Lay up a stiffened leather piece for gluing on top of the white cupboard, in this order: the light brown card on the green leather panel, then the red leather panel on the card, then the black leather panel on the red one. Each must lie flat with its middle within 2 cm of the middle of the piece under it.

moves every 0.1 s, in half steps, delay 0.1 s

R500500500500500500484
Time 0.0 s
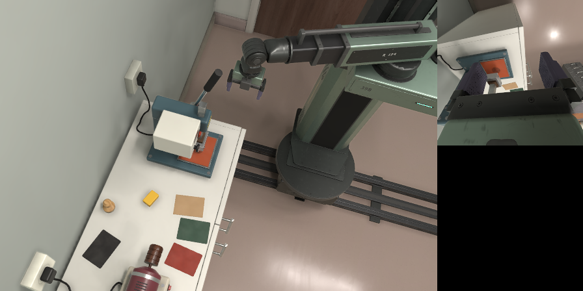C561 R553760448500600500596500473094e578711453

R504500485501492502500
R511500462501482506500
R519500436503468512500
R523498417505456515500
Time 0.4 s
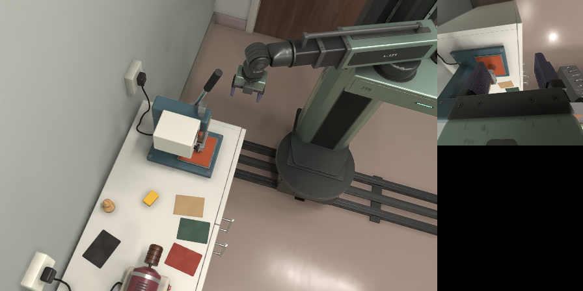C561 R555760443497600501598503482078e580711449

R522498404505452515500
R516496402505450515500
R510496403508450516500
R505494401510450517500
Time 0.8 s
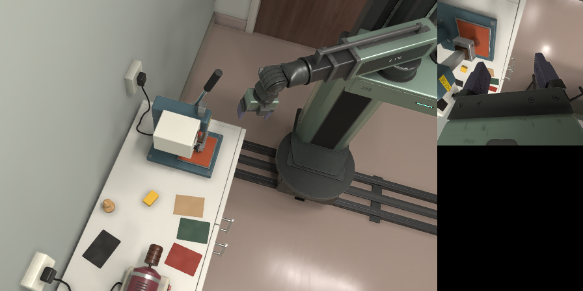C561 R559759422484599502597515520078e589711433

R500494401512450516500
R495492403512450516500
R489492406514452516500
R485492406516452515500
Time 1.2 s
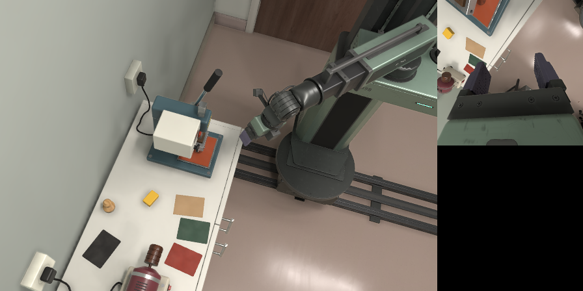C561 R559758401471596503580523556078e594711415

R478490404518452516500
R473488404518452516500
R470488406520454515500
R464488409523456516500
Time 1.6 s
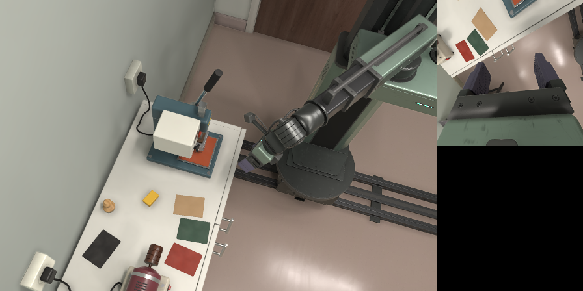C561 R554756379459591504551520583078e593711396

R457486407525456515500
R453484407525456515500
R455486422522462514500
R464490442518472509500
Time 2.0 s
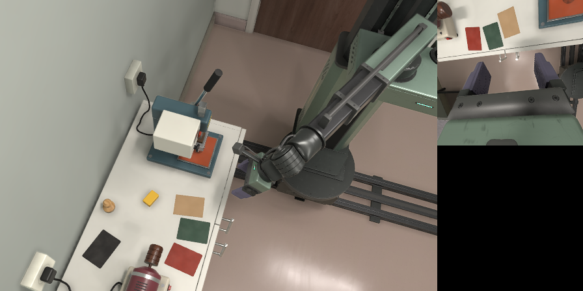C561 R545753359447585505519506598078e588711377

R478494466510484507500
R491496486503494503500
hold
hold
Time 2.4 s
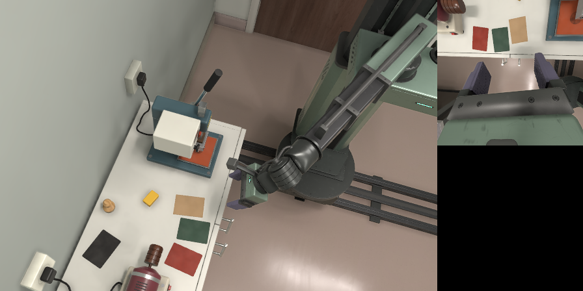C561 R541751353444582505509500600078e585711369

hold
B500496500
B500484500
B500469500
B500455500
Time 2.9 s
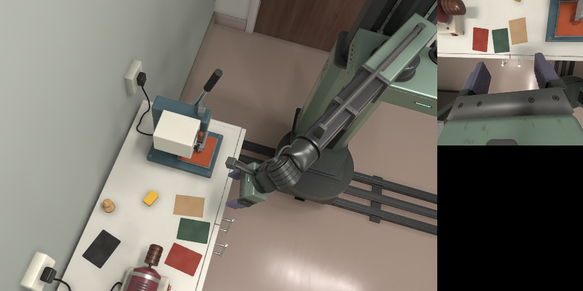C561 R539751354443582505509500600078e583711369

B501447500
B501443500
B500445499
B500451499
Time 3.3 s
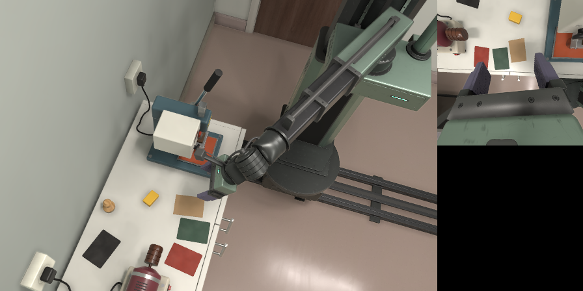C561 R517752359444582505509500600078e561711375

R502500499 B500461500
B500475500
B501490500
hold
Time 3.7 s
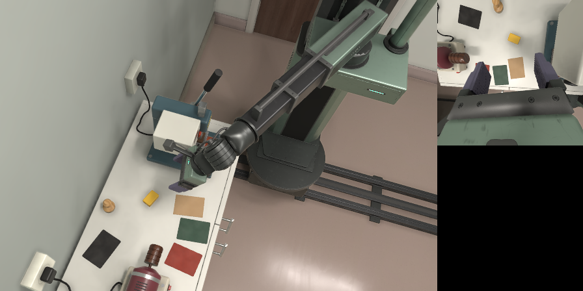C561 R499752365444583505509500600078e544711380

hold
hold
hold
hold
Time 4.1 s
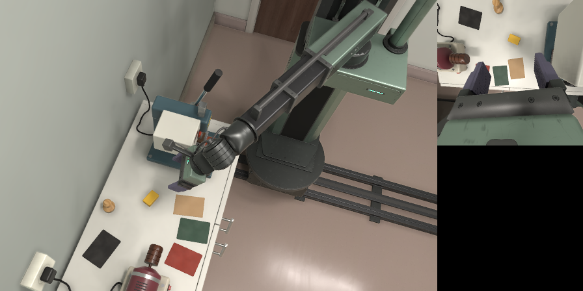C561 R499751364444583505509500600078e544711380

hold
hold
R500506500
R500514500e500514500
R500524500e500524500
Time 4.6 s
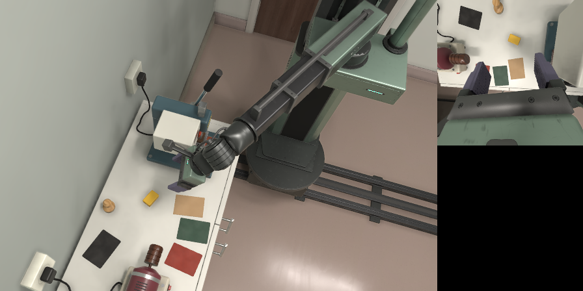C561 R499752364444582505509500600078e544712380

R500534500e500534500
R500544500e498540501
R500552500e496544500
R500556500e496544500
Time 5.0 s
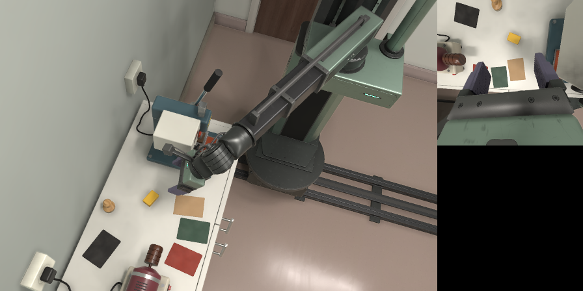C561 R499759364444583505509500600078e544719380

R500554500e496542500
R500554500e497544499
R500552500e498542501
R500552500e500542500
